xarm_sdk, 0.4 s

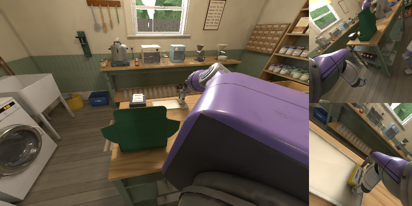R 343 -783 903, -6 -6 -100, 67 -74 0, 49, tips 15 5 124, 15 93 125, 7 45 63, -10 43 56. L 478 240 1036, -5 -9 -99, -16 98 -8, 22, tips 15 -21 124, 15 -73 125, 7 -43 74, -10 -40 66. Base. Head -54 36. Camera 111 -71 1389, 47 -66 -58, -81 -58 0
right.set_servo_cartesian([343.2, -782.7, 902.9, 179.7, 5.1, 42.0])
right.set_gripper_position(432)
right.move_thumb(15.4, 5.3, 124.2)
right.move_index(14.5, 93.3, 125.0)
right.move_middle(6.5, 45.0, 62.8)
right.move_ring(-10.5, 43.2, 55.6)
left.set_servo_cartesian([478.0, 239.6, 1035.6, -175.2, -3.8, -171.2])
left.set_gripper_position(193)
left.move_thumb(15.2, -21.2, 124.3)
left.move_index(15.2, -72.7, 125.3)
left.move_middle(6.6, -43.4, 74.1)
left.move_ring(-9.9, -40.3, 66.0)
base.move(0.0, 0.0, 0.0)
head.move(-54.5, 35.6)

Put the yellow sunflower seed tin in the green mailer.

right.set_servo_cartesian([342.8, -782.1, 908.7, 180.2, 5.1, 42.1])
right.set_gripper_position(571)
right.move_thumb(15.4, -6.1, 124.2)
right.move_index(15.4, 104.1, 124.1)
right.move_middle(6.5, 43.4, 69.4)
right.move_ring(-10.5, 42.1, 60.8)
left.set_servo_cartesian([478.2, 239.2, 1035.6, -175.2, -3.8, -171.2])
left.move_thumb(15.4, -21.1, 124.3)
left.move_index(15.2, -72.8, 125.3)
left.move_middle(6.5, -44.1, 74.3)
left.move_ring(-9.7, -40.3, 66.7)
base.move(-0.1, 0.0, 0.0)
